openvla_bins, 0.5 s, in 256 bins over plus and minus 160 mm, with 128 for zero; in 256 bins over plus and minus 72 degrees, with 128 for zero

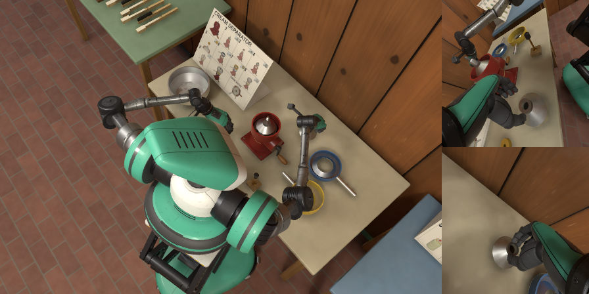R 415 -85 1673, -2 45 89, 77 -56 30, 27, tips 15 27 124, 21 70 126, 4 68 126, -12 63 122, -27 65 109. L -9 -68 1594, 0 45 89, -94 -31 16, 53, tips 15 -13 124, 21 -81 126, 4 -81 125, -13 -82 122, -27 -83 110. Base. Camera 1502, 1 -45 -89

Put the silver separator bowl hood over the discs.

91 97 54 128 120 113 31 129 129 127 128 127 128 128 128 128 128 128 128 128 128 128 128 128 128 128 128 128 143 128 128 128 128 128 128 128 128 128 128 128 128 128 128 128 128 128 128
